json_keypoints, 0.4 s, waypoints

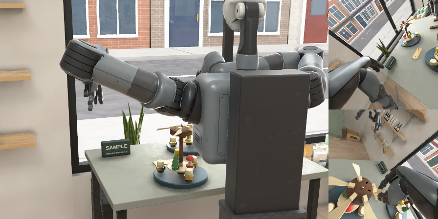R 470 77 271, 1 0 -100, 66 75 0, 0, tips 16 33 123, 24 56 125, 6 45 64, -14 43 56. L 457 439 312, 0 -1 -100, -96 27 0, 96, tips 17 10 123, 29 -103 124, 6 -103 124, -13 -40 66. Base. Camera -1096 447 670, 96 -17 -24, -17 -98 1
{"right": {"points": [469.3, 76.9, 390.6, 463.3, 69.1, 270.6, 476.8, 84.5, 270.7], "thumb": [16.2, 33.3, 123.3], "index": [24.3, 55.8, 125.0], "middle": [5.6, 44.7, 64.0], "ring": [-13.5, 42.5, 56.1]}, "left": {"points": [457.2, 440.0, 431.6, 401.2, 455.0, 311.6, 512.9, 423.9, 311.6], "thumb": [17.0, 10.1, 122.7], "index": [28.8, -103.3, 124.4], "middle": [5.6, -103.1, 124.4], "ring": [-13.1, -40.2, 66.3]}, "base": [0.0, 0.0, 0.000]}

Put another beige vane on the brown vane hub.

{"right": {"points": [462.7, 95.9, 376.1, 456.9, 88.6, 256.0, 469.7, 104.3, 256.1], "thumb": [17.5, 41.1, 121.4], "index": [23.3, 47.7, 122.0], "ring": [-13.4, 42.6, 56.0]}, "left": {"points": [457.2, 439.4, 432.0, 401.1, 454.3, 312.0, 512.9, 423.2, 312.0], "thumb": [17.0, 10.2, 123.2], "index": [29.2, -103.3, 124.4], "middle": [5.6, -103.3, 124.4], "ring": [-13.4, -41.0, 65.5]}}
